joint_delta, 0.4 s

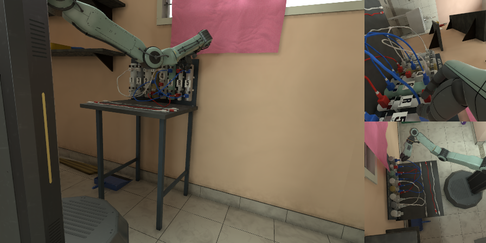R joints 44 59 62 67 -102 -105, 726 -334 982, 67 8 -74, 17 95 26, 4, tips 19 40 148, 21 73 150, 8 52 87, -14 49 79. Torso joints 455. Base. Camera -565 -648 887, 95 23 -20, 24 -97 5

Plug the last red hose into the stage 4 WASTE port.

R498454674513437705499t500500500i500500500m499500503r500500500
